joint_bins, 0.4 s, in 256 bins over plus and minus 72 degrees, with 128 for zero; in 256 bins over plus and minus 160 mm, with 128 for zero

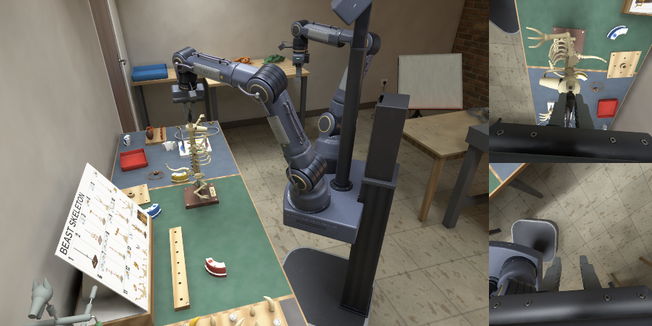R joints 34 -16 17 92 -15 96 -29, 281 -368 392, 1 0 -100, 17 -99 0, 28. L joints -15 19 -5 67 -10 84 138, 520 199 391, 21 -17 -96, 77 64 5, 12. Torso joints 486. Base. Camera -185 1118 849, 40 -76 -51, -90 -44 -5

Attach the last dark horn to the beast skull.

128 128 128 128 128 128 128 65 130 127 128 134 129 123 126 1 128 128 128 128
